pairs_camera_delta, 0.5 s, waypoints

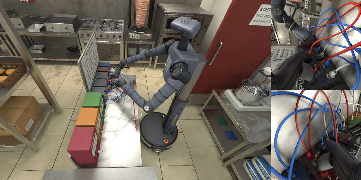R -258 -155 1449, -73 18 66, -1 96 -27, 1, tips 16 36 124, 16 59 126, 6 45 63, -10 42 56, -22 42 51. L -246 -20 1264, -72 52 45, 6 70 -71, 3, tips 16 -34 124, 16 -60 125, 7 -45 62, -10 -43 56, -22 -42 51. Base. Camera 1002, 6 -71 -70

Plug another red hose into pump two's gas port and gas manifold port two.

R: position x=-11 y=-2 z=-1 rotation rx=+0.0 ry=-0.1 rz=-0.1 grip=-1 thumb thumb_x=+2 thumb_y=+30 thumb_z=-13 index index_x=+7 index_y=-32 index_z=-16 middle middle_x=+0 middle_y=+0 middle_z=+0 ring ring_x=+0 ring_y=+0 ring_z=+0 little little_x=+0 little_y=+0 little_z=+0 | L: position x=-11 y=+0 z=-1 grip=-3 thumb thumb_x=+2 thumb_y=-17 thumb_z=-6 index index_x=+3 index_y=+15 index_z=-6 middle middle_x=+0 middle_y=+1 middle_z=+1 ring ring_x=+0 ring_y=+0 ring_z=+0 little little_x=+1 little_y=+1 little_z=+1 | base forward=+0 left=+0 turn_left=+0.0
